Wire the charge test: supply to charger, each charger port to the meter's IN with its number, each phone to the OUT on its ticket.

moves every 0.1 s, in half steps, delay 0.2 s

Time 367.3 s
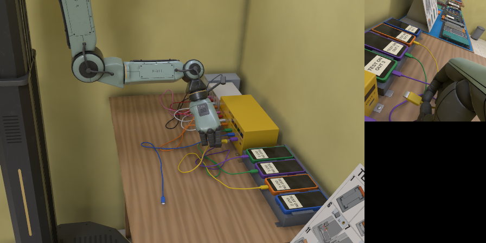C530 R536695557528595513516509402000t522547629i525564631m508552584r487549575e429628556

R537530497t501508496r500500498
R542528485t501509496i501492496m500500499
R536520490i502492495m500500499
R525512500t502510495i502491495
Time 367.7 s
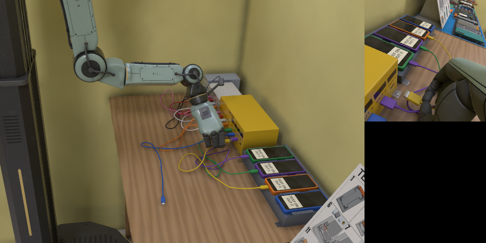C530 R542701559529594517522511403000t522547629i525564631m508553584r487549574e431628557

R514504501i502490494m500500498r500500499
Rt502511494i502489494
Ri502489493
Rt502512493i502488493r500501499
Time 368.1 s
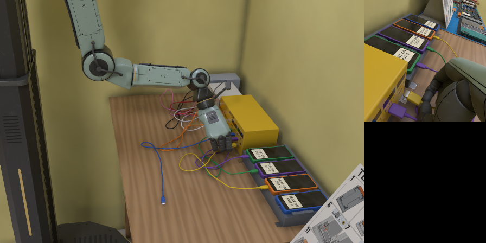C530 R546703558529594517522511403000t522547629i526564631m508553582r487549573e438627558

Rt501513492i500488492m500500499
R500500500498500505500t502514492
R502496499494500519500i503487492r500500499
R504490500493500529500
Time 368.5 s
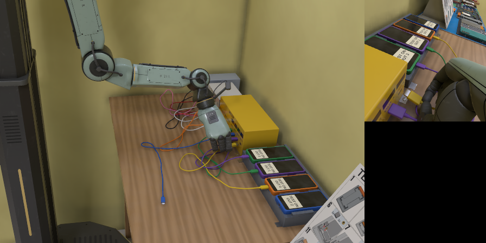C530 R546703558529594517522511403000t522548629i526564631m508553581r487550572e438627558

R507490501493500531500t502515491i502486491m500501499
R505494502494500523500
R503496501498500513500t503516490i503485490m500501498r500501499
R503498501
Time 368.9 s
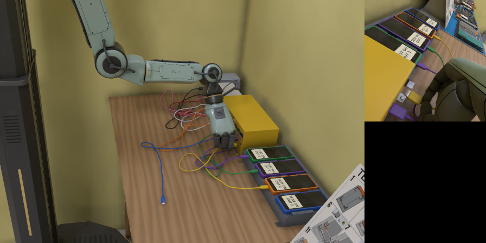C530 R547702558510599512520510402000t522548629i525564631m508553580r487550571e447626560

R504498500t503517489i503484489r500500499
R507500501
R508502503t503519489i503483488m500500499r500500499
R508500503
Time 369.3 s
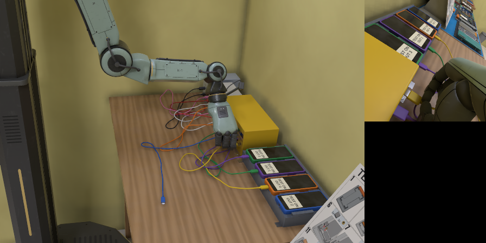C530 R547701558506599512519510402000t522548629i526564631m508554578r487551570e451624561

Rt503520488i503482488m500500499r499501499
Rt504520487i504481487m500500499
R503500501
hold
